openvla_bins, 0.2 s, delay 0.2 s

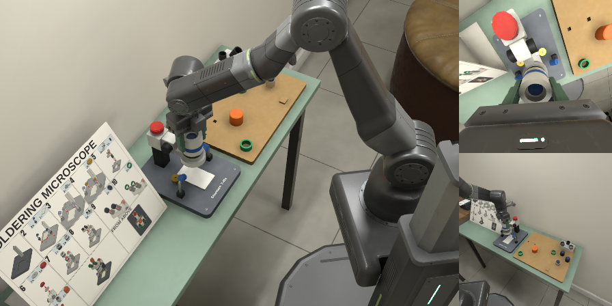R -97 -32 1432, 1 64 77, 76 -50 41, 56. Base. Camera 1236, -1 -64 -77

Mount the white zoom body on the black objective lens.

128 128 128 128 128 128 106 128 128 128
